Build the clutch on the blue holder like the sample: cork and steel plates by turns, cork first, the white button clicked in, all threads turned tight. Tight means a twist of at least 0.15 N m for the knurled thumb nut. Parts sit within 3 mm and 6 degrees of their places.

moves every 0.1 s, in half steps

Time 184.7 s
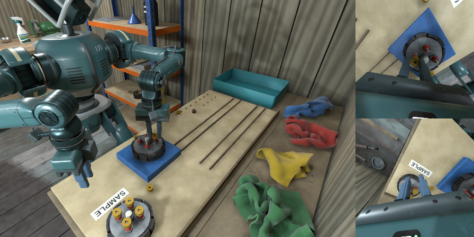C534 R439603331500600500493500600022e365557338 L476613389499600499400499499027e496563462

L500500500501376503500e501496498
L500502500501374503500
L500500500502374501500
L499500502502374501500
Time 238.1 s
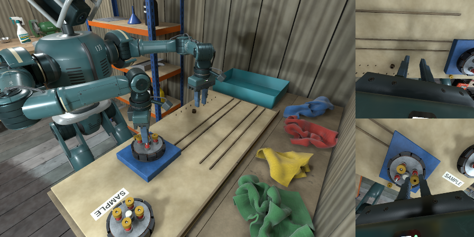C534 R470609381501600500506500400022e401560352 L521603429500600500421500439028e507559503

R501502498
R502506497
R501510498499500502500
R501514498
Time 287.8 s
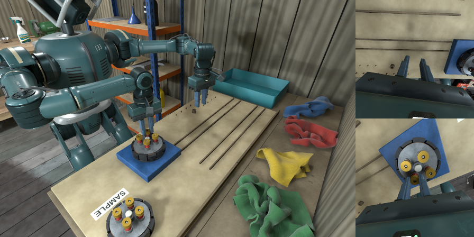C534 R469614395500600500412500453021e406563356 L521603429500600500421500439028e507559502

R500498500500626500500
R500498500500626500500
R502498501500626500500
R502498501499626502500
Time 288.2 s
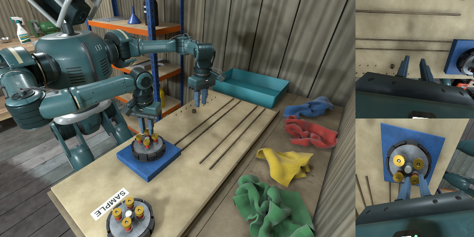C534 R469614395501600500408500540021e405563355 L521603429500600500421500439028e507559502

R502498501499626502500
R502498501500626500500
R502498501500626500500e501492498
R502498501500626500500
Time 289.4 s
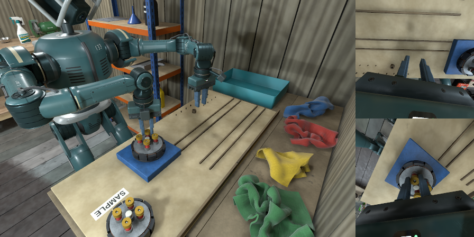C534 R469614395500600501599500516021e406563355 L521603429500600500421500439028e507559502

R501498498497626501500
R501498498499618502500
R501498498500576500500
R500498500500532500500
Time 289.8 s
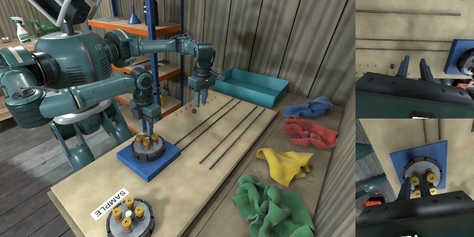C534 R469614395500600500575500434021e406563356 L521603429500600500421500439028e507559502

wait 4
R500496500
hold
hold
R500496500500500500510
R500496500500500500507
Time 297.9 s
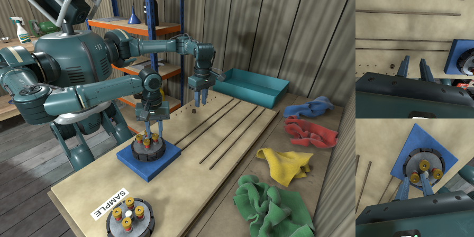C534 R477612388500600500400500491030e409562358 L521603429500600500421500439028e507559502

R500508500500382500500
R500504500501408498470
R500502500500452500500
hold
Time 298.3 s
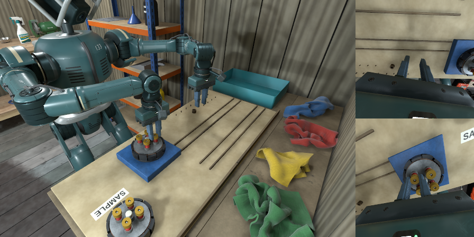C534 R477613388500600500425500434022e409562358 L521603429500600500421500439028e507559502

R500500500
hold
hold
R500500500500528500500
R500500500500574500500
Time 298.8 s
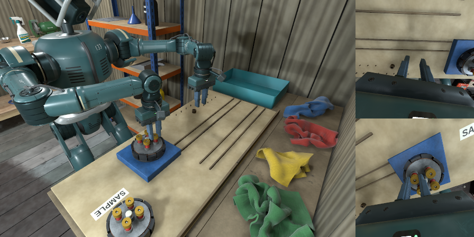C534 R477613388500600500417500444021e409562358 L521603429500600500421500439028e507559502

R500500500500610500500
R500500500500624500500
R500500500500626500500
R500500500499626502500
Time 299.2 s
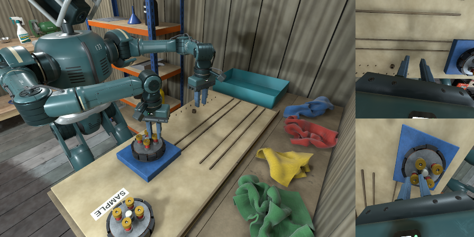C534 R477613388500600500404500527021e408563358 L521603429500600500421500439028e507559502

R500500500499626502500
R500500500499628502500
R500500500500628500500
R500500500500628500500
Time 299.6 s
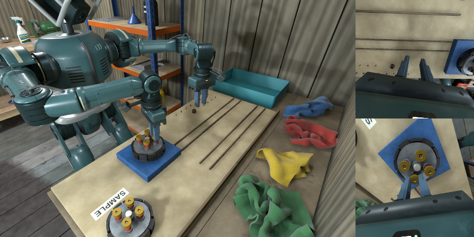C534 R477613388500600500461500592021e409563358 L521603429500600500421500439028e507559502

R500500500500628500500
R500500500499628502500
R500498500499626502500
R500498500499626502500
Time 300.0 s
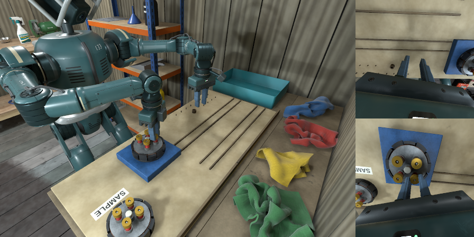C534 R477613388500600500547500588021e409563358 L521603429500600500421500439028e507559502

R500498500498628499500
R500498500498630499500
R500500500500630500500
R500500500500628500500
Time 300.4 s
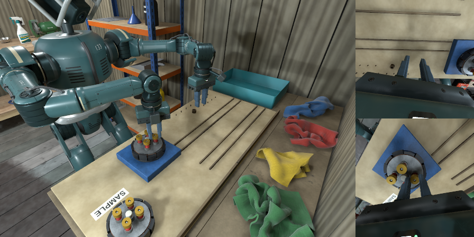C534 R477613388501600500596499529022e408563358 L521603429500600500421500439028e507559502

R500500500499602502500
R500500500500554500500
R500500500500518500500
hold
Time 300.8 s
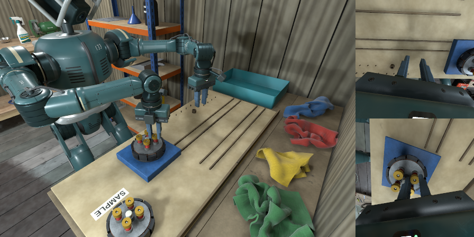C534 R477613388500600500599500483021e409563358 L521603429500600500421500439028e507559502

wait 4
R500502500
hold
hold
R500502500500524500500
R500502500500544500500
R500502500500536500500
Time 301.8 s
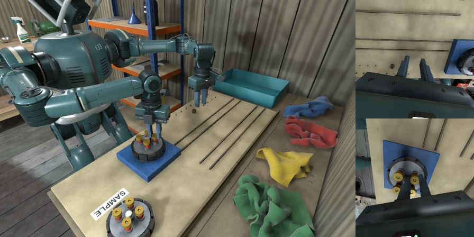C534 R477613388501600500595499470022e409563358 L521603429500600500421500439028e507559502

R500502500500518500500
hold
hold
R500502500502502501510
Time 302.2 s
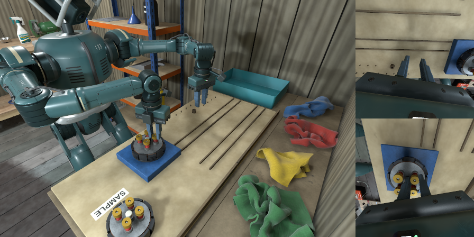C534 R477613388501600500593499464022e409563358 L521603429500600500421500439028e507559502

R500502500502502501509
R500500500500502500500
hold
R500496500500494500500
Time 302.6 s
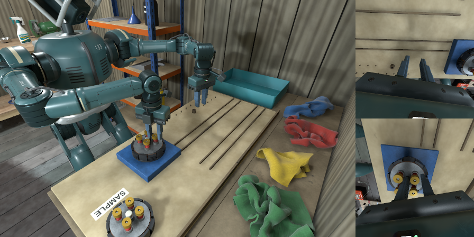C534 R477613388500600500593500463031e409564358 L521603429500600500421500439028e507559502

R501486498500454500500
R500476500500412500500
R500482500500390500500
R497492501500386500500
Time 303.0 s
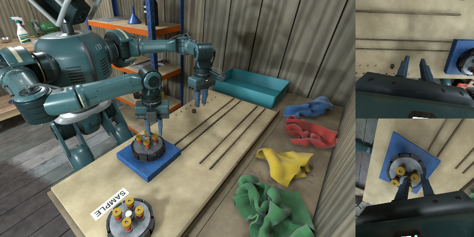C534 R477610388500600500599500513031e409562358 L521603429500600500421500439028e507559502

R489500498500386500500
R478500498500384500500
R467500496500384500500
R459500498502384501500
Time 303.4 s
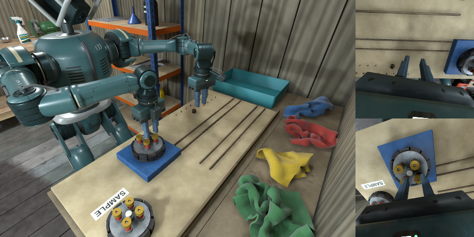C534 R474610388500600500566500575031e406562356 L521603429500600500421500439028e507559502

R457500497502384501500
R457500497502386501500
R464500497500386500500
R473500498500384500500
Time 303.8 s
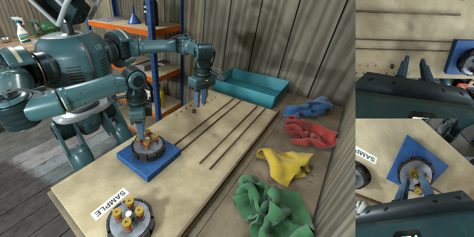C534 R465610387500600500491500600031e400562351 L521603429500600500421500439028e507559502

R487500499502386501500
R496502500502386501500
R500506500502384501500
R500510500500384500500
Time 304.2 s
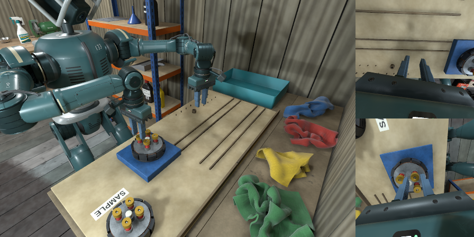C534 R463611387500600500415500553031e398563350 L521603429500600500421500439028e507559502

R500512500500386500500
R499512502501384498500
R500510500501384498500
R500508500500392500470
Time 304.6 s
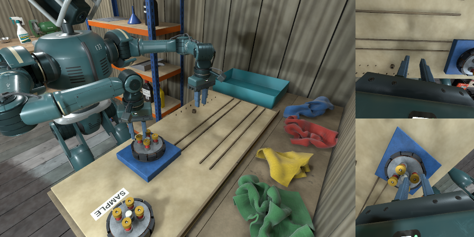C534 R463613387501600500404501474031e398564350 L521603429500600500421500439028e507559502

R500504500500430500500
R500502500
R500500500500496500500
R500500500500508500500
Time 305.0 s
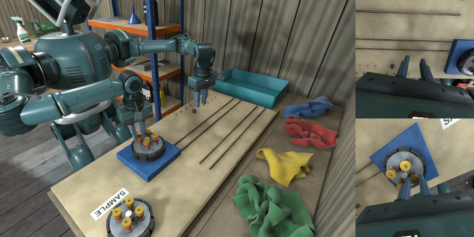C534 R463613387500600500416500446022e398564350 L521603429500600500421500439028e507559502

R500500500500550500500
R500500500500596500500
R500500500500620500500
R500500500500626500500
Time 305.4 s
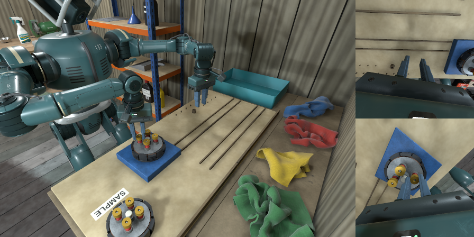C534 R463613387500600500400500497022e398564350 L521603429500600500421500439028e507559502

R500500500500626500500
R500500500500626500500
R500500500500628500500
R500500500500628500500e500494500 Le499500502
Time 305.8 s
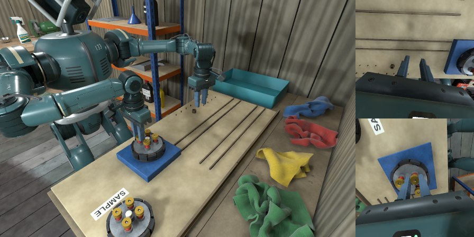C534 R463613387501600500427500569021e398565350 L521603429500600500421500439028e507559502

R500500500499628502500
R500500500499626502500
R500500500500626500500
R500500500500628500500
